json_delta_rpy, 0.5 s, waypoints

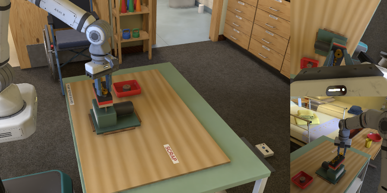R 466 -241 187, -1 0 -100, -90 -45 1, 32. Base. Camera 367 -1162 746, 23 81 -54, 96 -27 0

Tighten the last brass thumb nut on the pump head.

{"arm": {"position": {"x": 0.3, "y": 0.0, "z": -0.1}, "rotation": {"roll": 0.0, "pitch": 0.0, "yaw": -5.6}, "grip": 0.00}}
